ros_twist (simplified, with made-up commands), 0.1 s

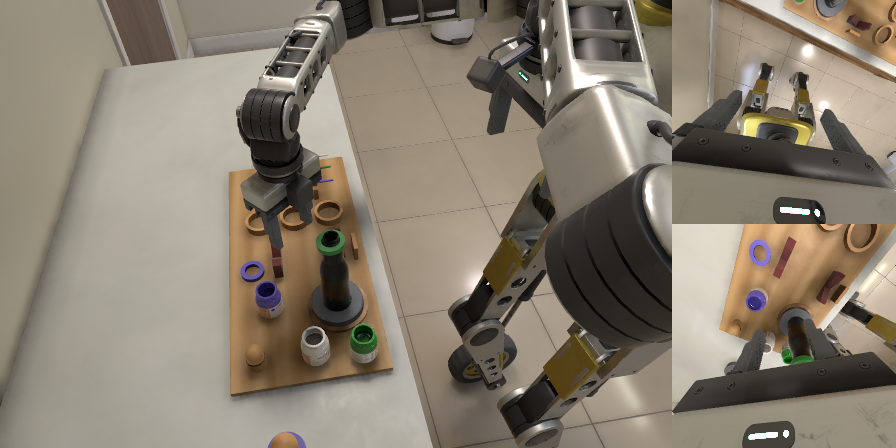R 482 -117 186, -1 1 -100, -84 -54 0, 55. L 214 28 371, 0 0 -100, 0 -100 0, 110. Base. Camera 535 413 763, -16 -66 -74, -96 29 -5

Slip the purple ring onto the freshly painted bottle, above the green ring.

right_twist: {linear: {x: 0.134, y: -0.120, z: -0.137}, angular: {x: -0.04, y: -0.01, z: 0.60}}
right_gripper: {position: 0.055}
left_twist: {linear: {x: 0.000, y: 0.000, z: 0.000}, angular: {x: 0.00, y: 0.00, z: 0.00}}
left_gripper: {position: 0.110}
cmd_vel: {linear: {x: 0.000, y: 0.000}, angular: {z: 0.00}}
